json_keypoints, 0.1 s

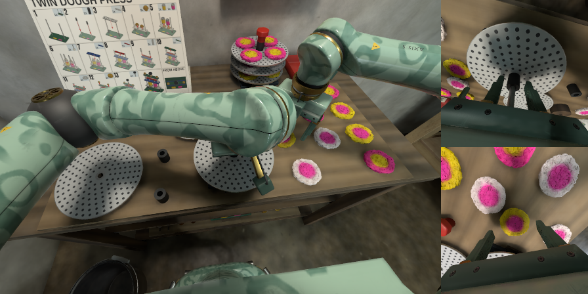R 493 -230 62, 0 0 -100, -70 -71 0, 88. L 427 -69 80, 39 0 -92, -1 100 0, 44. Base. Head -7 56. Camera 206 -8 429, 55 -7 -83, -12 -99 0
{"right": {"points": [493.7, -230.6, 181.9, 531.1, -191.9, 61.8, 455.2, -268.8, 62.0]}, "left": {"points": [379.6, -68.6, 190.0, 426.6, -36.8, 79.6, 426.9, -100.4, 79.7]}, "base": [0.0, 0.0, 0.000], "head": [-0.121, 0.981]}

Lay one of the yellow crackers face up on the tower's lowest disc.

{"right": {"points": [492.4, -231.1, 181.6, 530.2, -192.2, 61.7, 454.3, -269.2, 61.5]}, "left": {"points": [368.2, -69.5, 218.6, 415.0, -37.5, 108.1, 415.4, -101.2, 108.2]}, "base": [-0.2, -0.1, 0.000]}
